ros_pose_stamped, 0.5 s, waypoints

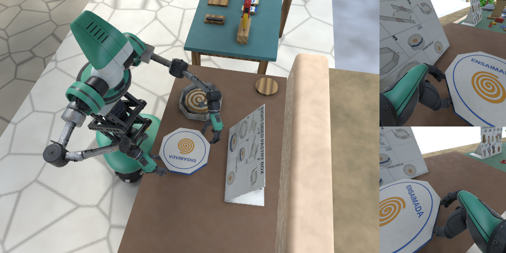R 568 -268 79, 28 50 -82, 83 -56 -5, 60, tips 12 10 124, 22 85 125, 6 85 125, -10 40 63, -22 39 57. L 699 -22 78, -27 -51 -82, -92 39 6, 53, tips 14 -15 125, 22 -84 125, 7 -82 125, -10 -40 63, -21 -39 57. Base. Camera 1037 -695 1405, -29 44 -85, 87 48 -5
right_pose: {position: {x: 0.5678, y: -0.2679, z: 0.0791}, orientation: {x: -0.846, y: -0.441, z: -0.250, w: 0.163}}
right_gripper: {position: 0.0597}
right_thumb: {thumb_x: 0.0124, thumb_y: 0.0103, thumb_z: 0.1242}
right_index: {index_x: 0.0223, index_y: 0.0847, index_z: 0.1250}
right_middle: {middle_x: 0.0064, middle_y: 0.0853, middle_z: 0.1250}
right_ring: {ring_x: -0.0098, ring_y: 0.0404, ring_z: 0.0633}
right_little: {little_x: -0.0215, little_y: 0.0395, little_z: 0.0573}
left_pose: {position: {x: 0.6993, y: -0.0216, z: 0.0784}, orientation: {x: 0.536, y: -0.789, z: 0.140, w: 0.265}}
left_gripper: {position: 0.0526}
left_thumb: {thumb_x: 0.0137, thumb_y: -0.0152, thumb_z: 0.1246}
left_index: {index_x: 0.0222, index_y: -0.0836, index_z: 0.1253}
left_middle: {middle_x: 0.0066, middle_y: -0.0820, middle_z: 0.1248}
left_ring: {ring_x: -0.0097, ring_y: -0.0400, ring_z: 0.0625}
left_little: {little_x: -0.0207, little_y: -0.0391, little_z: 0.0566}
base: {forward: 0.0000, left: 0.0000, turn_left: 0.000}

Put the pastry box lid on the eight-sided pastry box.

right_pose: {position: {x: 0.5680, y: -0.2651, z: 0.0885}, orientation: {x: -0.844, y: -0.444, z: -0.251, w: 0.165}}
right_gripper: {position: 0.0623}
right_thumb: {thumb_x: 0.0153, thumb_y: 0.0081, thumb_z: 0.1241}
right_index: {index_x: 0.0235, index_y: 0.0848, index_z: 0.1252}
right_middle: {middle_x: 0.0064, middle_y: 0.0863, middle_z: 0.1250}
right_ring: {ring_x: -0.0098, ring_y: 0.0404, ring_z: 0.0644}
right_little: {little_x: -0.0212, little_y: 0.0394, little_z: 0.0574}
left_pose: {position: {x: 0.6966, y: -0.0248, z: 0.0883}, orientation: {x: 0.532, y: -0.791, z: 0.139, w: 0.268}}
left_gripper: {position: 0.0602}
left_thumb: {thumb_x: 0.0149, thumb_y: -0.0095, thumb_z: 0.1244}
left_index: {index_x: 0.0232, index_y: -0.0841, index_z: 0.1253}
left_middle: {middle_x: 0.0066, middle_y: -0.0846, middle_z: 0.1249}
left_ring: {ring_x: -0.0096, ring_y: -0.0407, ring_z: 0.0617}
left_little: {little_x: -0.0213, little_y: -0.0400, little_z: 0.0559}
base: {forward: 0.0000, left: -0.0002, turn_left: -0.001}
